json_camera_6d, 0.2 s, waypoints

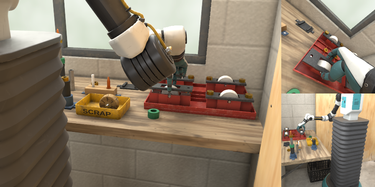R 115 -30 1040, -2 94 34, 23 -32 92, 53, tips 15 12 125, 23 80 126, 6 80 125, -10 43 56, -22 41 51. Base. Camera 406, 1 -94 -34
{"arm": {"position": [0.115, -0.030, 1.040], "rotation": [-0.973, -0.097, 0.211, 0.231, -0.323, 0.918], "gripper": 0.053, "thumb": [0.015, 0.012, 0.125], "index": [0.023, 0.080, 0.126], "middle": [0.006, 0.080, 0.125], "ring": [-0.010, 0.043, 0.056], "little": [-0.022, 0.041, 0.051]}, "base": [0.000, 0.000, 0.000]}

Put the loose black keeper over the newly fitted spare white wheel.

{"arm": {"position": [0.115, -0.018, 1.045], "rotation": [-0.973, -0.097, 0.211, 0.231, -0.324, 0.917], "gripper": 0.038, "thumb": [0.017, 0.035, 0.121], "index": [0.022, 0.067, 0.124], "middle": [0.006, 0.070, 0.123], "ring": [-0.010, 0.043, 0.055], "little": [-0.021, 0.041, 0.051]}, "base": [0.000, 0.000, 0.000]}
